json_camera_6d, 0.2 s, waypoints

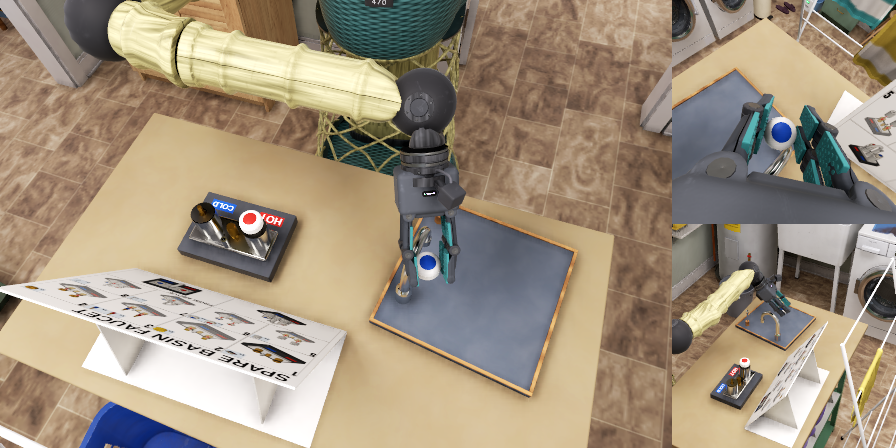R 134 61 711, 10 94 34, -99 10 3, 37. Camera 834, -7 -49 -87
{"arm": {"position": [0.134, 0.061, 0.711], "rotation": [0.006, 0.336, -0.942, -0.995, 0.099, 0.029], "gripper": 0.037}}

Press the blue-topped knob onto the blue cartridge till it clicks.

{"arm": {"position": [0.085, 0.035, 0.701], "rotation": [0.004, 0.345, -0.939, -0.995, 0.092, 0.029], "gripper": 0.028}}
